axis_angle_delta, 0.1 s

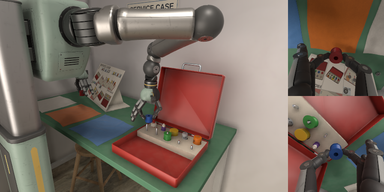R 337 -281 119, -1 2 -100, -76 65 2, 27, tips 0 -24 144, 23 82 144, 0 21 146, -23 78 145. L 329 261 137, 0 0 -100, 0 100 0, 27, tips 0 24 145, 23 -84 143, 0 -21 146, -23 -84 143. Base. Camera -306 -745 481, 75 58 -31, 62 -79 2

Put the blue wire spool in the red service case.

right position: 0.2 -3.1 -0.3; rotation: -0.89 0.45 -0.11 0.4; gripper: 1.3; thumb: 0.0 0.7 -0.2; index: 0.0 0.0 0.0; middle: 0.0 -1.2 -0.3; ring: 0.0 0.0 0.0
left position: 0.0 0.0 0.0; gripper: 1.3; thumb: 0.0 -0.7 -0.2; index: 0.0 -0.4 -0.3; middle: 0.0 1.2 -0.3; ring: 0.0 -0.4 -0.3
base: 0.0 0.0 0.0
